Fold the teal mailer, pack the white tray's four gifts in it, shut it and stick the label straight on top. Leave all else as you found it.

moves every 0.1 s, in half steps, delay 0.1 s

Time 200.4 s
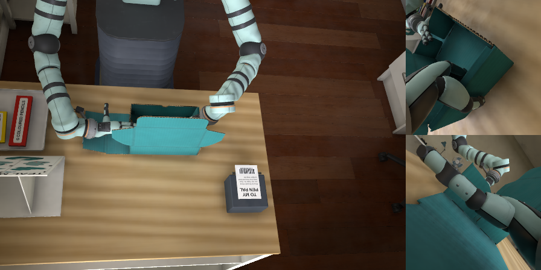C563 R497808388556583504582444506081t603509531i514620581m503635577e427775449 L557800391524596487597477505018t513474603i518442605m503443605e601764459

Ri512494506m506489511 L506486502498500527500i500499501m500497501
Ri512498502m496495505 L503484503499500520500m500497500
Ri509504496m486501499 L502468501503500513500
Ri503509489m486504496 L502440501511500506500
Ri495508490m486504494 L504426501513500503500t500501500m500501499
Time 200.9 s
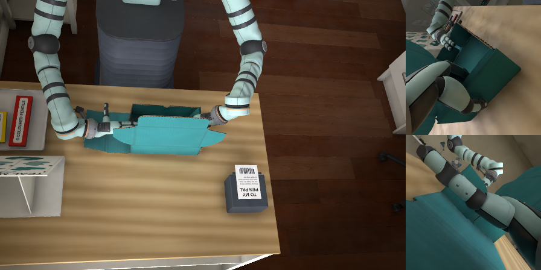C563 R497807388556582504582443505081t603509531i530617586m510626588e427775449 L557795392501599487600499505028t512480604i518439606m503439606e602766463

Ri488505493m486503496 L509436502i500502499m500501500
Ri487502496m488500500 L516456503i500502499m500501500
Ri487496502m496495506 L522480502
Ri493492510m507490513 L520502501
Ri502494509m514488514 L510518500i500499500
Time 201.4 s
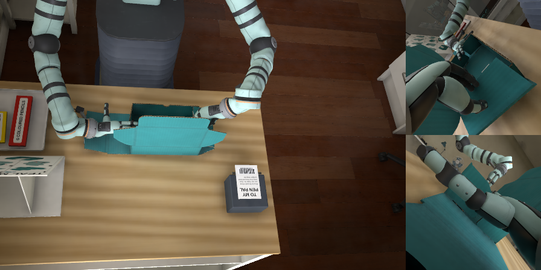C563 R497807388556583503582444506081t603509531i515624575m493632581e427775449 L561782392500600492600501505028t512481604i518441605m503440605e608757459

Ri512495508m514487513 L503524500
Ri512495507m514491507 L499524502
Ri512495506m510499500 L502522501i500499501
Ri512495504m501509490 L503522500i500497502
Ri510496503m490511489
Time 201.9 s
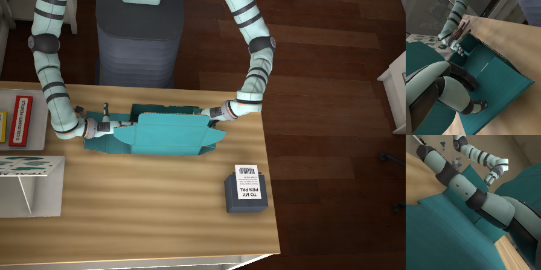C563 R496807388557582504582443505081t603509531i523620583m514620594e427775448 L562785392499600492600502505026t512481604i517443604m503441605e607759460

Ri506501497m486510488 L504522501501500496500i500495503
Ri500505494m489504495 Lm500498501
Ri493505493m497500501 Li501493503
Ri489505493m502497504
Ri489504492m505494508 Li501491502m500498501
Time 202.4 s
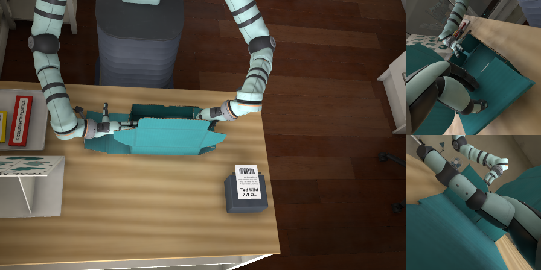C563 R496807388557582505582443504081t603509531i525624576m501632581e427775448 L562785392498600493600502505026t512481604i517444605m503441605e607759460

Rm506491510 Li501491502
Ri502501499m505491510 Li501490502
Ri510499503m502493507
Ri513496506m499498501 L503510500t500505500i501484501m500494500
Ri512492510m494505493 L503484500t500511500i502477500m501487499
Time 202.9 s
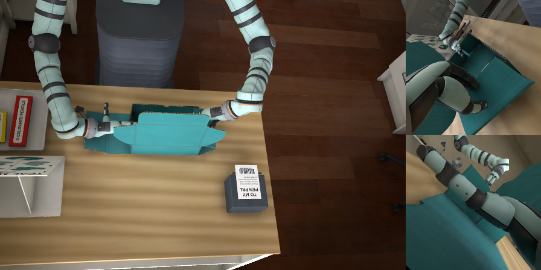C563 R497807388556583504582444505081t603509531i519627572m508625591e427775449 L562785392498600492600502505027t512481604i517443605m503440606e607759460

Ri511488513m490506492 L502460501500498500500t500515500i502470498m501480499e507486495
Ri506487514m488508488 L502446504498494506500t500517500i500478497m500483499
Ri499487512m490505492 L505452507496490515500t500518499i499490499m500485500
Ri492490509m496500501 L508470506495484522500t501515498i499497500m499489500
Ri487497502m505496508 L512482505494482526500
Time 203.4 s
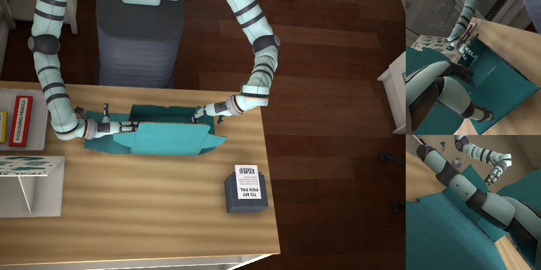C563 R496807388556582504582443505081t603509531i529615587m496634577e427775449 L563776392494599491599507510075t512502605i519410604m504417605e610756461

Ri488507493m513496508 L513488506494482526500t500504499
Ri489511487m514490512 L512492505494480526500
Ri497512486m514487514 L510496503494480529500
Ri505510488m508492508 L512496505494482529500
Ri510505494m504500499 L512496505494482526500
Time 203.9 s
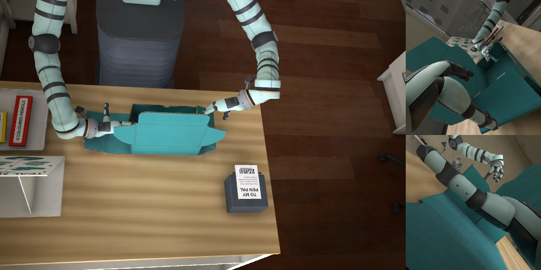C563 R497807388556583504582444506081t603509531i516622579m508627588e427775449 L566772393471594482591533526080t512510603i518412604m503410605e611764471

Ri509498503m493506493 L509496505494482526500
Ri509489514m486506493 L509494505493482528500e475538534
Ri506488515m486505493 L511494506493480528500e471540533
Ri502487514m486502495 L509496508496480527500
Ri497488512m489498500 L508496506496486520500
